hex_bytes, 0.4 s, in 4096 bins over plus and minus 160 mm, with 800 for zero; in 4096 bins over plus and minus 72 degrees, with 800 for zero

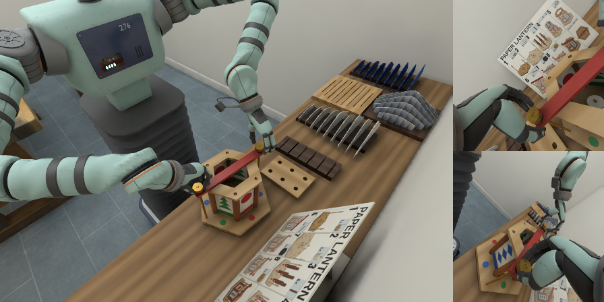R -109 489 324, 2 100 1, 76 -2 65, 18, tips 12 24 104, 19 56 106, 4 55 105. L 67 489 463, 0 100 0, -64 0 77, 39, tips 13 -13 104, 20 -66 106, 6 -65 105. Base. Camera 689, -5 74 67, 100 7 0

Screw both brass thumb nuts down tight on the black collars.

7FF7FE800800800800F5A8008008008008008008008008007F88068058027F955E842800800800800800800800800800800800800
